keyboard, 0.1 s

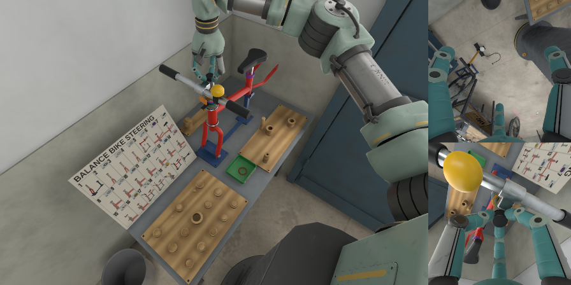R -28 449 565, 0 100 0, -74 0 68, 20, tips 0 -17 146, 16 9 146, -16 9 146. L -306 303 -157, 0 100 0, 57 0 82, 142, tips 0 82 147, 71 -41 147, -71 -41 147. Base. Camera 897, -3 82 57, 100 3 0

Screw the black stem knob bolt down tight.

R> z2 thumb 0 -1 0 index 1 1 0 middle -1 1 0
